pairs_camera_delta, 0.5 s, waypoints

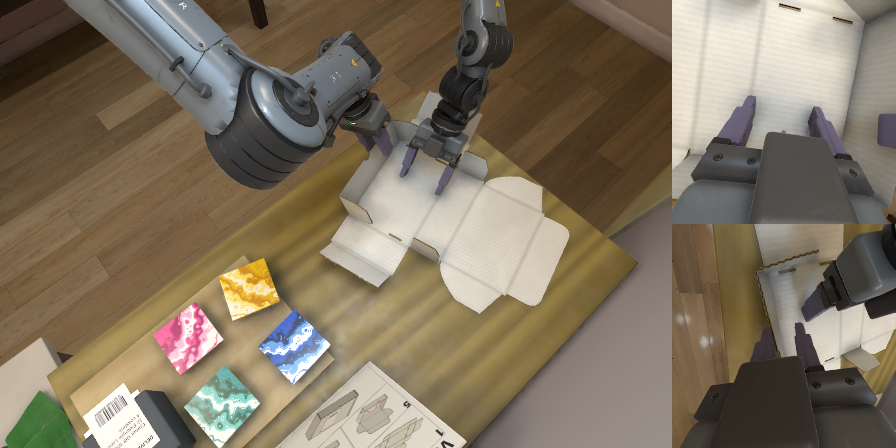R 90 -165 883, 42 44 80, 77 30 -57, 30. L 187 -97 905, -24 75 62, -84 -48 25, 74. Base. Camera 814, -4 -41 -91

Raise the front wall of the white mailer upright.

R: position x=+5 y=+13 z=+12 rotation rx=+23.2 ry=-11.0 rz=+0.8 grip=-30 | L: position x=-5 y=+2 z=+13 rotation rx=+0.5 ry=+0.1 rz=+0.1 grip=+1 | base forward=+0 left=+0 turn_left=+0.0
